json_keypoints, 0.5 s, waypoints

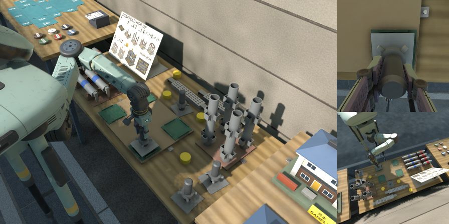R 526 -169 814, 6 3 -100, -31 -95 -5, 32. Base. Camera -138 -726 1770, 61 39 -69, 54 -84 0
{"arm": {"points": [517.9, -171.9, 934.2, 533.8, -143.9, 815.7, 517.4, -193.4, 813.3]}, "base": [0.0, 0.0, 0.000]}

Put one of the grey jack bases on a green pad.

{"arm": {"points": [515.6, -174.1, 926.5, 526.0, -161.8, 807.2, 519.6, -180.7, 806.4]}, "base": [0.1, 0.1, 0.000]}
